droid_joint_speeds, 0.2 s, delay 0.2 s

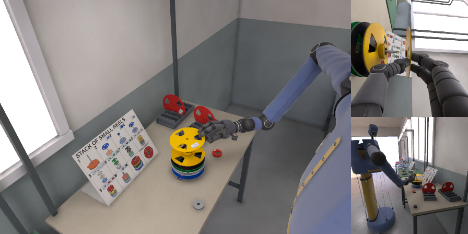R joints 68 74 -126 115 46 20 62, 644 -292 213, 64 77 5, -3 -4 100, 0, tips 0 -9 176, 15 9 177, -15 9 178. Torso joints 839. Base. Camera 208 611 1040, 45 -68 -58, -85 -52 -4

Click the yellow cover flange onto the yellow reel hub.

[-0.01, -0.02, 0.00, -0.02, 0.03, 0.01, 0.01, 1.00, 0.000, 0.000, 0.000, 0.000, 0.000, 0.000, 0.000, 0.000, 0.000, 0.001, 0.000, 0.000, 0.00]
